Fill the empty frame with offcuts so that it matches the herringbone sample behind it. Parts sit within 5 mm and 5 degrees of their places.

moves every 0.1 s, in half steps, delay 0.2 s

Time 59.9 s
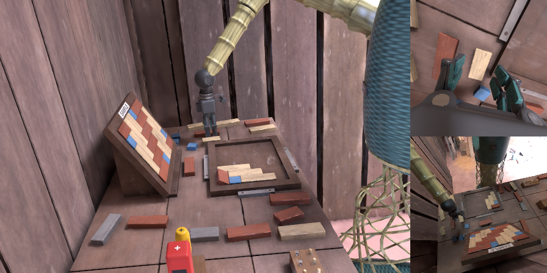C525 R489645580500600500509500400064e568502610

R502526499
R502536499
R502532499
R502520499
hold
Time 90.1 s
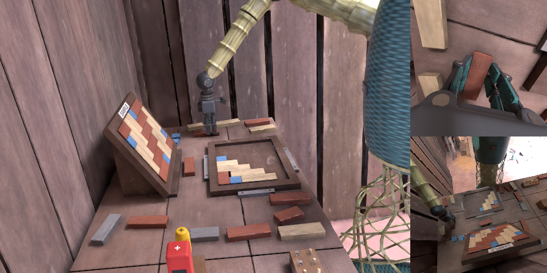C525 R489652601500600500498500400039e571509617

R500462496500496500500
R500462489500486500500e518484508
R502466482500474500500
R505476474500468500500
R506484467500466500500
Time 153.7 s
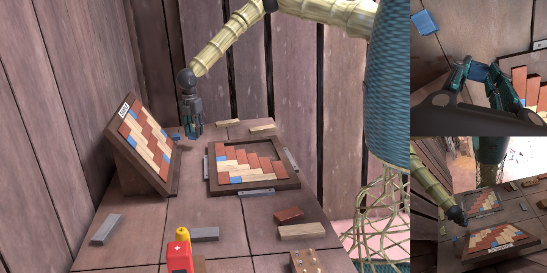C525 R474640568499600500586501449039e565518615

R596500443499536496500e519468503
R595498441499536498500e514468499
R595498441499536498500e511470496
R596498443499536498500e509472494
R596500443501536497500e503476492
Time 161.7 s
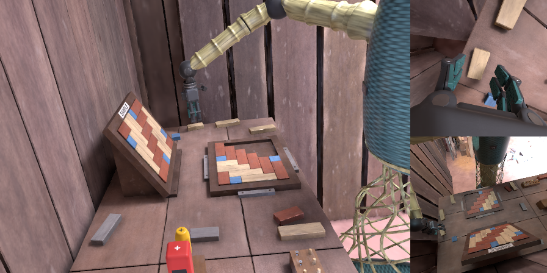C525 R469644625501600499522499403064e575528625

R501500497
hold
hold
hold
R503520497500500500488
R505540496
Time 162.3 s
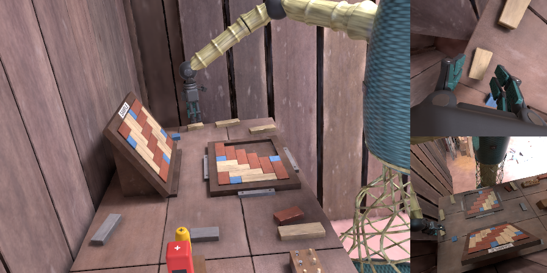C525 R469644625500600500523500403064e574528625

R506542498e494524500
R502526499500502500500e496516500
R502512499e496510500
Re500502500
hold
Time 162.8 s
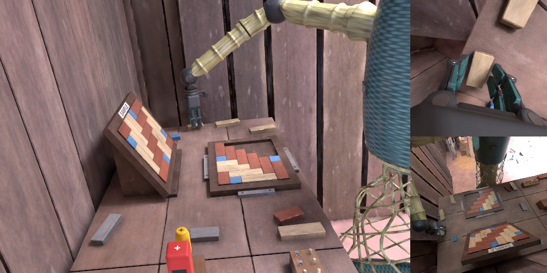C525 R470652625500600500522500403052e573532625

R499498498500500500460
R499498498500500500460
R499498498500500500460
R500498500502500499490
R500498500502500499490
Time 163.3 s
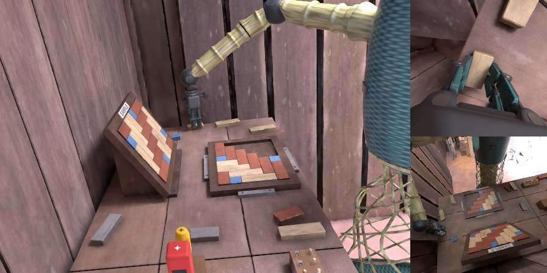C525 R470653625500600500522500402039e573532624

R501498497500500500490
hold
hold
hold
hold
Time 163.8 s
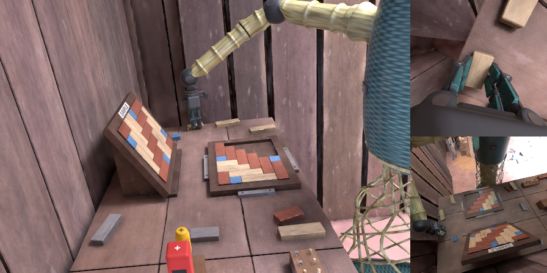C525 R470653625500600500522500402039e573532624

hold
R500486500
R501470497
R510448487
R521434472e531458514
R541450447500502500500e537460518
R561480426499506498500
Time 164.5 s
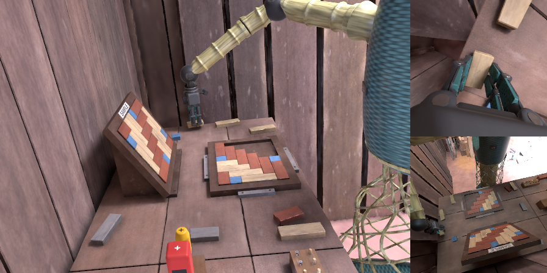C525 R471647624500600500522500402039e575528625

R568496415499506498500
R569498413499506498500e527470509
R571498414499506498500
R572498416497506499500
R570498415497506499500e518472502
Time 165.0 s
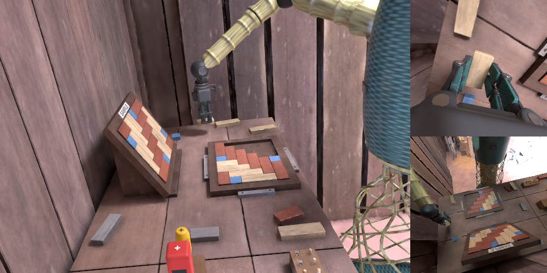C525 R486640605500600501518501402039e584517628

R571500414499506498500e513476499
R569500413499504498500e504476494
R569498413499504498500e501476491
R569498413499506498500e496480489
R570500415499506498500e493480488
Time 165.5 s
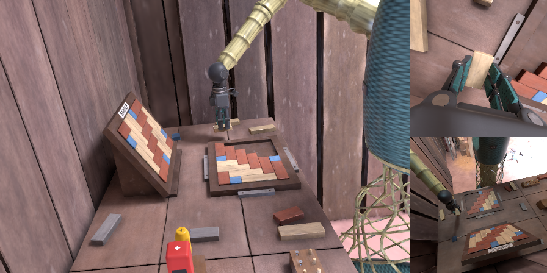C525 R505640582500600500513501401039e588509628

R568498417499506498500e487478484
R570498415499506498500e482482481
R570498415e479484478
R570500415498504501500e476484477
R567498418498506501500e471490475
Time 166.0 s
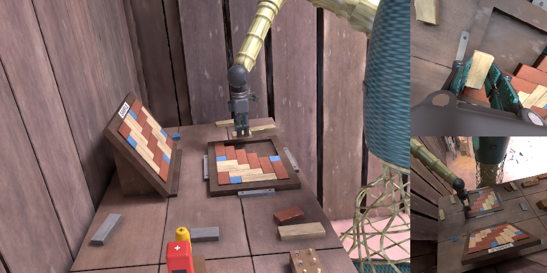C525 R524640558500600501507501400039e585503624

R564500421499506498500e463496472
R552508436499504498500e464504475
R536514456499504498500
R519510477
R506506493
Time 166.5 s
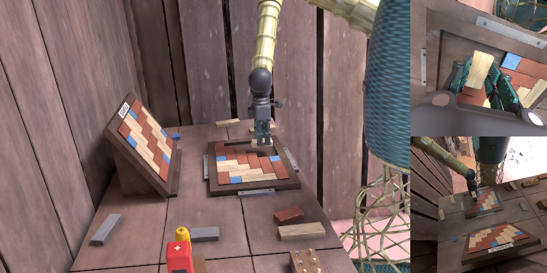C525 R541641537500600501503501400039e576500616

hold
hold
R499500498
hold
hold
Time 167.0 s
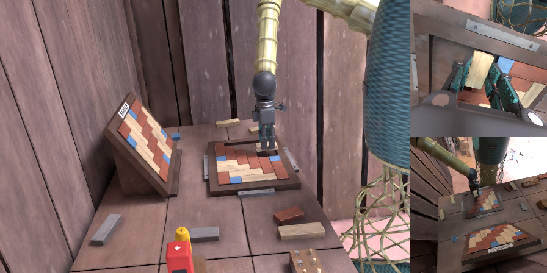C525 R543643534500600500502500400039e573502615

hold
R501506497501500502500
R501512497501500504500
R499512498
R499508498
R500504500
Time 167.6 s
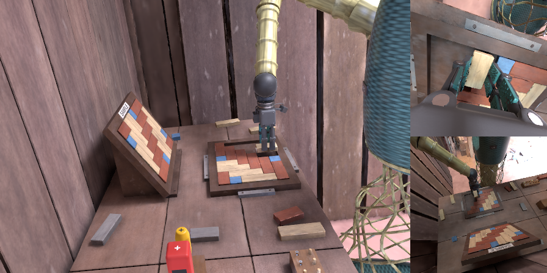C525 R543644533499600501502501400039e572503614

hold
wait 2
R500500500
R501502502
R501506502
R500510500
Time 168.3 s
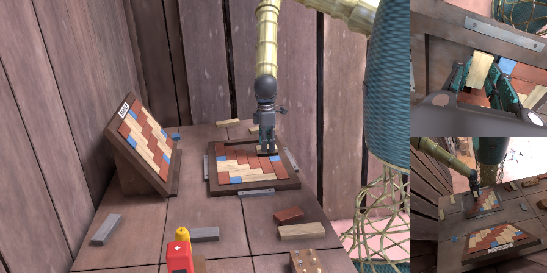C525 R543646534499600501502501400039e571503614

R499514498
R501516497
R502516499
R500514500
R500510500
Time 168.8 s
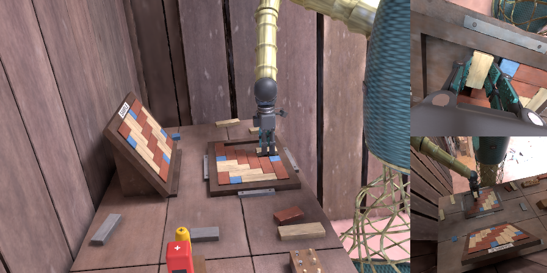C525 R543649534499600501502501400039e570506614

R500504500500500500510
R500502500500500500507
hold
hold
R499498498496500501500
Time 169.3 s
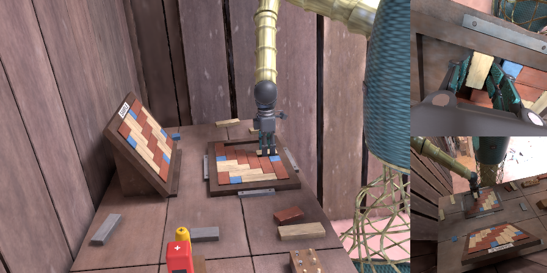C525 R543651534499600501502501400049e569507614

R500492500483500500500e541512540
R501486502472500500500e569518561
R501490491478500500500
R501498476
R499500470
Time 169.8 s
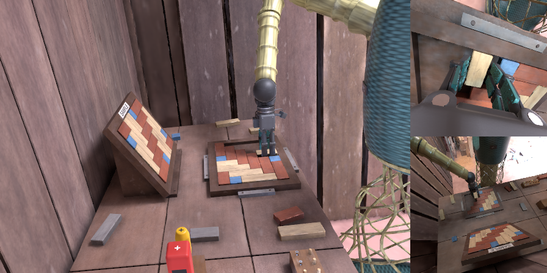C525 R543650534499599489502489401046e577509621

R499500477
R502498488
hold
hold
hold
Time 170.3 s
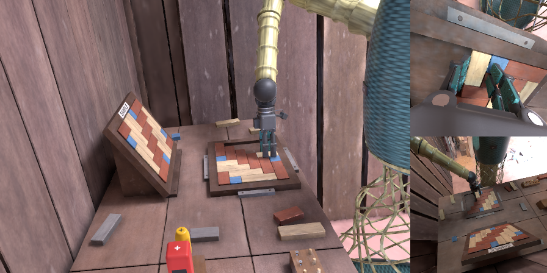C525 R544649529499599486502486401046e574510619

hold
R500500500
R498496501
R499490503
R501478497500500500506
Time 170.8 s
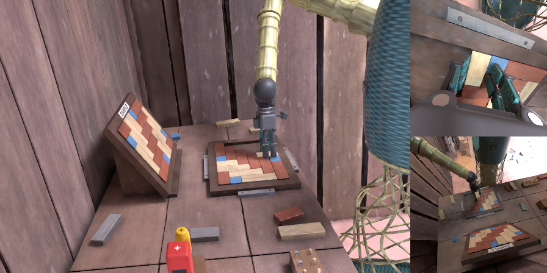C525 R544649529499599486502486401046e574510619

R503466486
R505466457502500499512e480480478
R508480422504500499500e441492448
R509494398504500500506e413500422
R511498390504500500500e409504411
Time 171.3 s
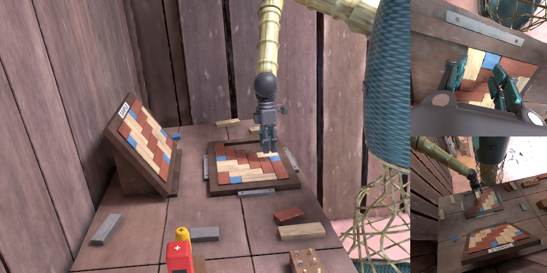C525 R544643525499599486502486401058e574506617

R513498392e414508407
R514500393502498499500e418510401
R513500392504498500500e421512398
R510500389504500500500
R510500389503500501500
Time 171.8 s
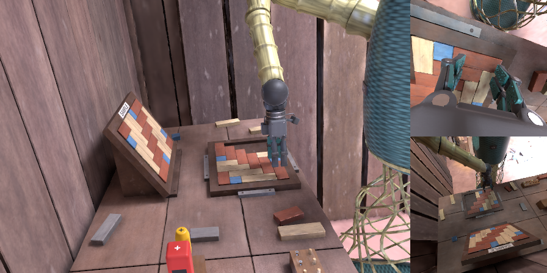C525 R547642496499600490502490401064e550507593

R511500392502498499500e445514388
R513500392502498499500e452518390
R509500393503500501500e459516389
R511500392504500500500e464516387
R511500390e471516389
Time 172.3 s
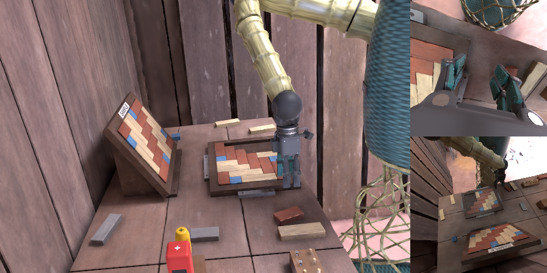C525 R550642465500600494503494400064e532510561

R511500390502500499500e478514390
R512500394504500500500e483518391
R510504406e489520406
R507510426502498499500e494518425
R504510455e497512454
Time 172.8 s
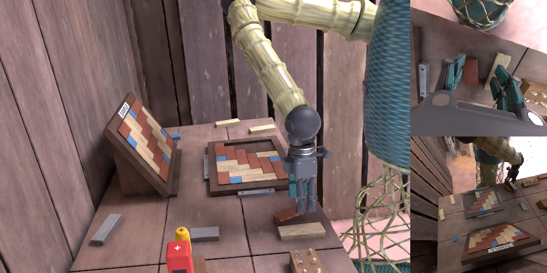C525 R553642435500600499503499400064e524514529

R502508482e498510479
R499506498e498506501
Re500502504
hold
hold
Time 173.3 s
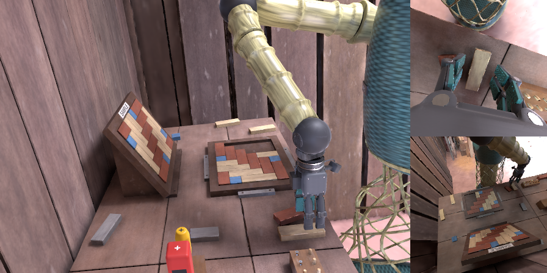C525 R554645424500600500504500400064e523518517

R502522499501500502488
R504542499e493528483
R504540499
R501526502
R501514502
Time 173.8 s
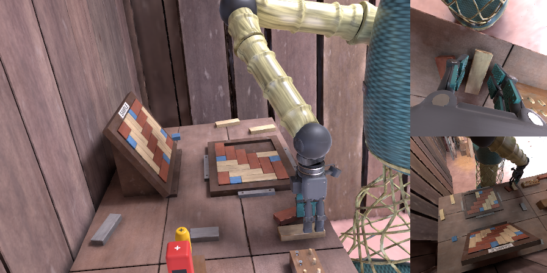C525 R554649424500600500504500400052e523521515

hold
hold
R502498499500500500460
R502498499500500500460
R500500500500500500460
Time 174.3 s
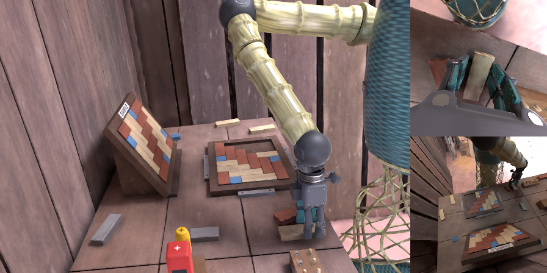C525 R554653424500600500504500400052e522523514

R500500500500500500490
R500500500500500500490
R500500500500500500490
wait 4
R500488500
R500474500
R499452509e506470526
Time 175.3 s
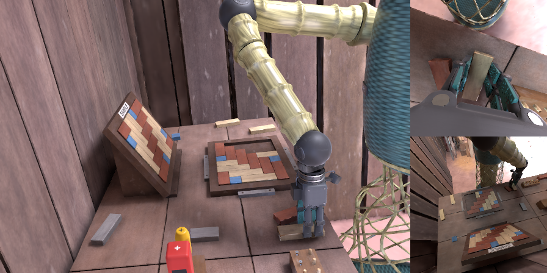C525 R555653424500600500504500400039e522523514

R496436523e509460544
R494450556e510460565
R493476587e510468586
R490492601e513478598
R490498601e516482595
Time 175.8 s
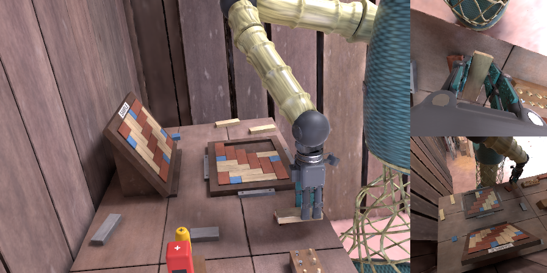C525 R554641430499600500504500400039e524514524

R490500601e520482593
R490500601502502499500e524482594
R491500602e529482596
R491500602e536482596
R490500601e540484596
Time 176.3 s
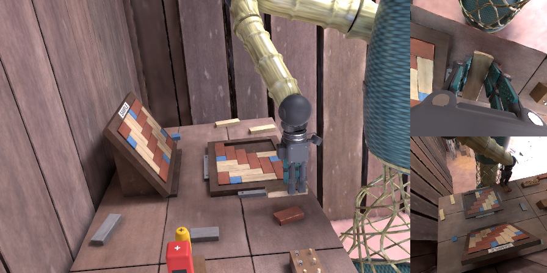C525 R551640458500600500503500400039e529509551

R492498600e544484595
R490498601e549484592
R490500601e554484595
R490500601
R490500601502502499500
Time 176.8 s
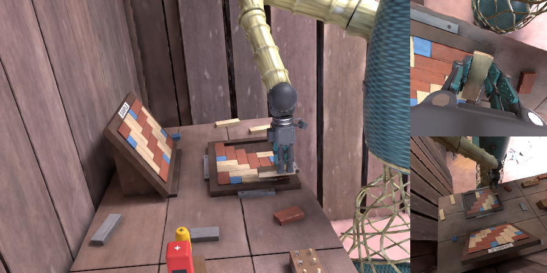C525 R549640487500600500503500400039e542505578

R489500599e568488585
R489498599e572494585
R490498601
R490500601
R489500599e578496568
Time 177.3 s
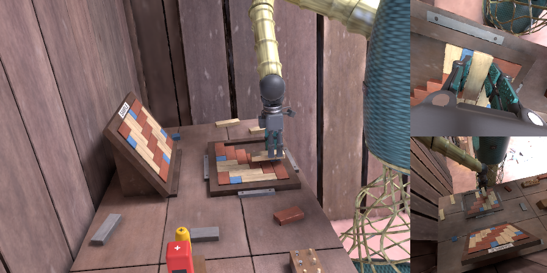C525 R546640515500600500502500400039e561502603

R489500592500502500500
R493508574
R494512550
R496512523
R498506505
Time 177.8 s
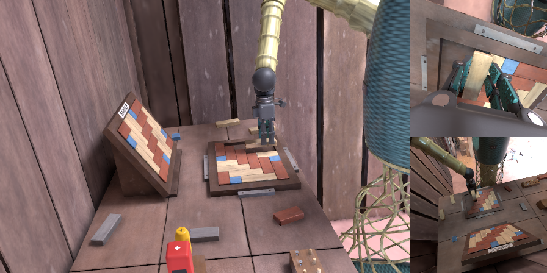C525 R544641541500600499501499400039e581501621

R500502500
hold
hold
hold
R499504498501500502500
R501508497501500504500
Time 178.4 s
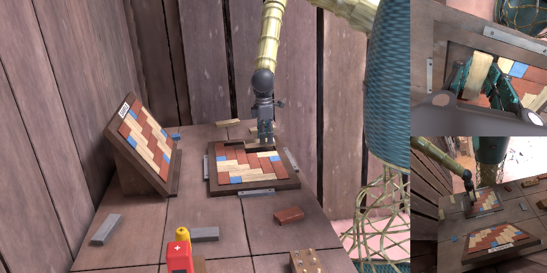C525 R543643544500600500501500400039e582502622

R502510499
R500508500
hold
hold
hold
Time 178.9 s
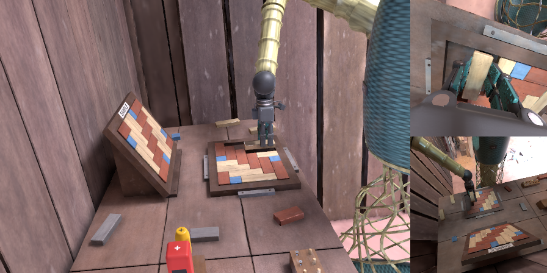C525 R543645544499600500501500400039e581503622

R499502498
R499504498
R499506498
R499510498
R499514498e491514499
R500518500e491516499
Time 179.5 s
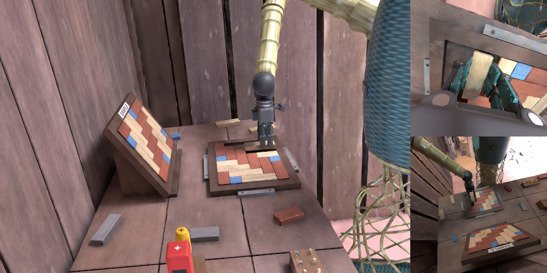C525 R543646544499600500501500400039e580504621

R500522500e488516498
R499520498e485514495
R497514499e487508494
R497512499500500496510
R497510499501500497507
